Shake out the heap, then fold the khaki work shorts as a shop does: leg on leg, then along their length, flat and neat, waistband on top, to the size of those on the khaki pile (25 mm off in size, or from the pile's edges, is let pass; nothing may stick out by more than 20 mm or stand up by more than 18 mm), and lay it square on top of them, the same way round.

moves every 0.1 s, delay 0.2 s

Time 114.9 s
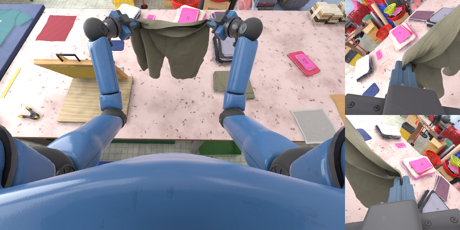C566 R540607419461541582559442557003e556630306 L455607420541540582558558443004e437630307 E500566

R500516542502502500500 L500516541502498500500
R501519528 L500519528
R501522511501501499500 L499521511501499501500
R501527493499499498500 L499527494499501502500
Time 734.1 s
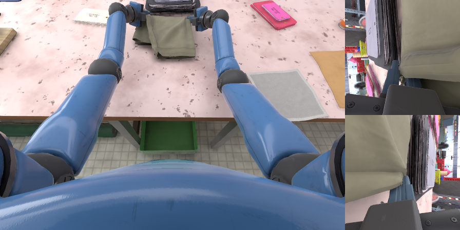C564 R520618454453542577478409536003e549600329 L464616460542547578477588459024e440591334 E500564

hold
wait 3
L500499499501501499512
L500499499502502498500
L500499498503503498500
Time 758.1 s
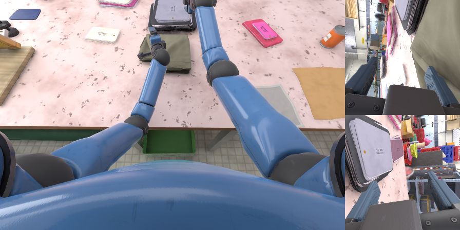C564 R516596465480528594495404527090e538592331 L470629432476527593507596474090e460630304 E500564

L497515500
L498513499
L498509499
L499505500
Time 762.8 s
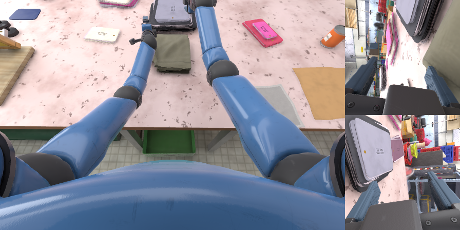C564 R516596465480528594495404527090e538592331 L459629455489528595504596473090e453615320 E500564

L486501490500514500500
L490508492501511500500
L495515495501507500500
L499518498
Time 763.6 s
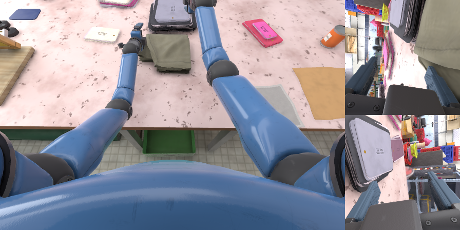C564 R516596465480528594495404527090e538592331 L453637450510527596498596473090e444623314 E500564

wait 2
L500499500
L500495500
L500489499
L500481496500501500500
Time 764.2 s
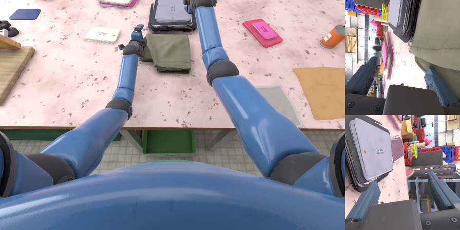C564 R516596465480528594495404527090e538592331 L453638450510527596498596473090e444623314 E500564

L499476492
L498480486500501500500
L498490480500501500500
L497497477500502500500
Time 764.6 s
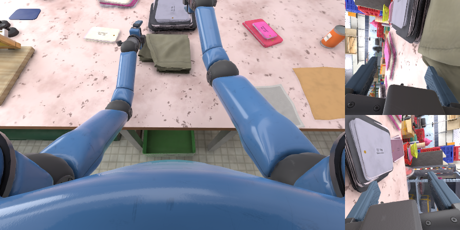C564 R516596465480528594495404527090e538592331 L452630448511527596497596473090e443625312 E500564

L497502478
L498510484500501500500
L499517491
L499519496
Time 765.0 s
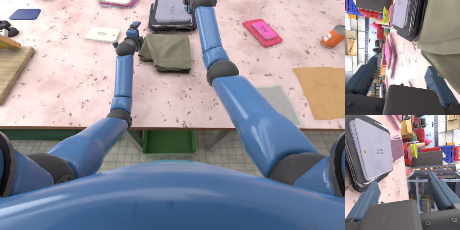C564 R516596465480528594495404527090e538592331 L451630438513528595497596473090e442632304 E500564

L499517499
L500513500
L500509500
hold
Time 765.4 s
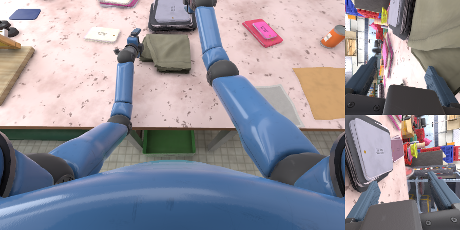C564 R516596465480528594495404527090e538592331 L451637437513528595497596473090e442634302 E500564

L500501499
hold
hold
hold
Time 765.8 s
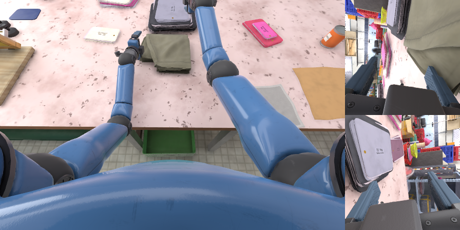C564 R516596465480528594495404527090e538592331 L451639437513527595497596473090e442634302 E500564

L500495500
L499489500500501500500
L495485497500504500500
L490484494500507500500
L483488489501510500500
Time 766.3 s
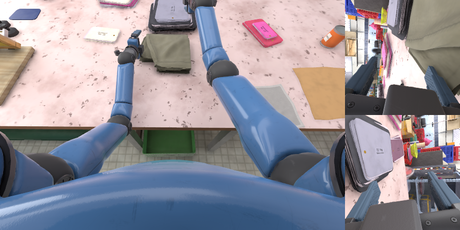C564 R516596465480528594495404527090e538592331 L450636437515527595496596473090e441634302 E500564

L477493485501513499500
L476498483502514499500
L477499483503514499500
L478501483503514498500
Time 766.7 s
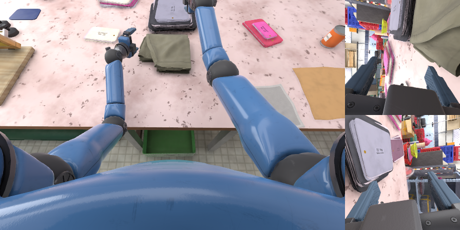C564 R516596465480528594495404527090e538592331 L442632431530526592493596475090e433635300 E500564

L478501482503514498500
L478503481503513498500
L477505480503513498500
L477507479503514498500
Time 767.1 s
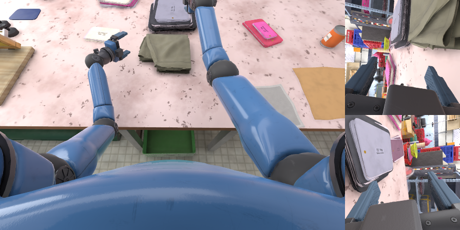C564 R516596465480528594495404527090e538592331 L433633425547522585491598480090e427634299 E500564

L478509478503514499500
L480511479503512499500
L483510482502510499500
L487508485501507499500
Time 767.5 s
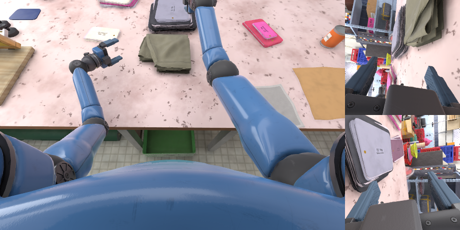C564 R516596465480528594495404527090e538592331 L422636414566516573490599488090e416631299 E500564

L492505489500505499500
L496503494
hold
hold
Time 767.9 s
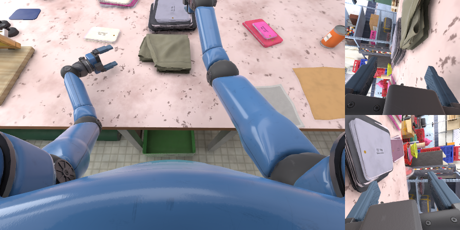C564 R516596465480528594495404527090e538592331 L417640408573514566490599490090e413630299 E500564

hold
hold
R501502494
R501504487501501500500
R502509479
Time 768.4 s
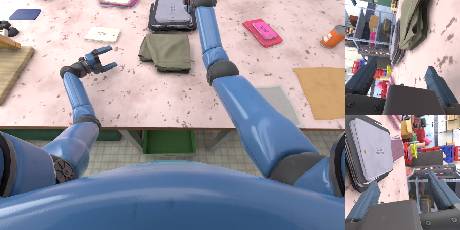C564 R516596464480528594495404527090e538594331 L417640408573514566490599490090e413630299 E500564

R502511473500501500500
R502515468500502500500
R502518465500502500500
R502520464500502500500
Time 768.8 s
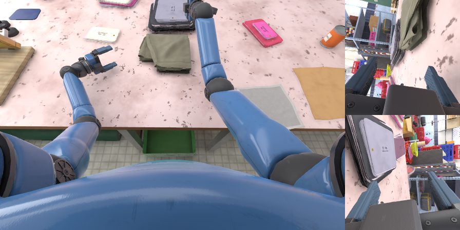C564 R517601452483527595495404527090e538611322 L417640408573514566490599490090e413630299 E500564

R502521465500502500500
R502523466500502500500
R502524467501503500500
R501525467500503500500
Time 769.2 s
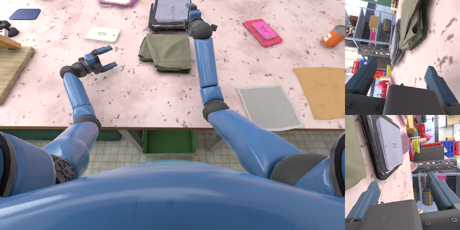C564 R518610437485527595496404527090e538626309 L417640408573514566490599490090e413630300 E500564

R500527466500503500500
R501528469500503500500
R501530473500503500500
R501529481
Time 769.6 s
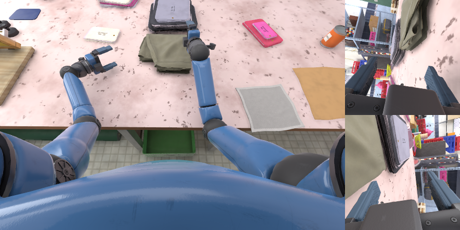C564 R518622422490527596497404527090e539638294 L417640408573514566490599490090e413630300 E500564

R500527488500502500500
R500521493500502500500
R500517496
R500512498500501500500
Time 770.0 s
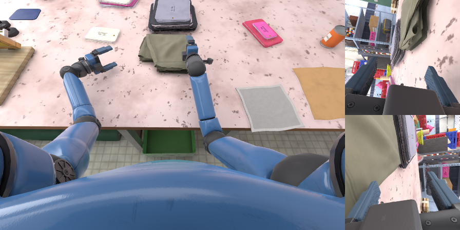C564 R518633416493527596498404527090e540642286 L417640408573514566490599490090e413630300 E500564

R500510499
R500507500
R500505500
R500503500
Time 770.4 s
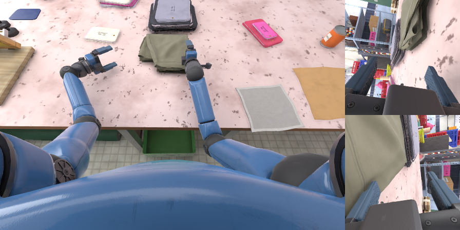C564 R518639415494527596498404527090e540643284 L417640408573514566490599490090e413630300 E500564

hold
hold
R501500499
R502500498
R503501498
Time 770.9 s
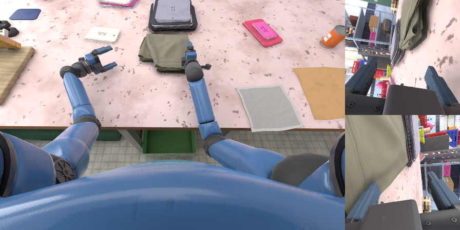C564 R518639415494527596498404527089e540643284 L417640408573514566490599490090e413630300 E500564

R503500497
R502500496
R502500496
R503500497
